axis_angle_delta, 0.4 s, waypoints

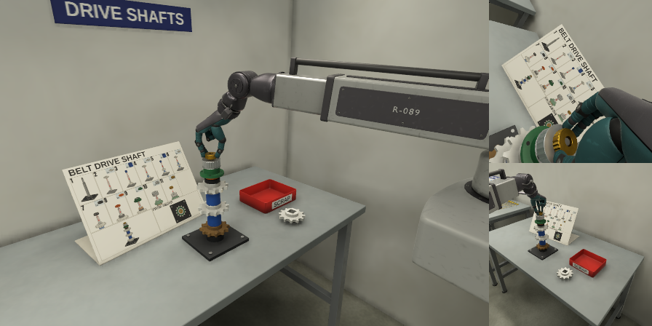R 668 311 304, 8 -11 -99, 82 57 0, 28, tips 16 28 121, 23 71 123, 6 71 123, -8 28 66, -16 30 57. Base. Camera -82 680 560, 79 -51 -33, -55 -84 -1

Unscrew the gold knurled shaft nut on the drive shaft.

position: 0.1 -0.2 -0.1; rotation: 0.01 0.01 1.00 49.3; gripper: 1.3; thumb: -0.1 1.9 -0.7; index: -0.1 -1.1 -0.2; middle: 0.0 -1.1 -0.3; ring: 0.0 0.0 -0.2; little: 0.0 0.1 0.0
base: 0.0 0.0 0.0
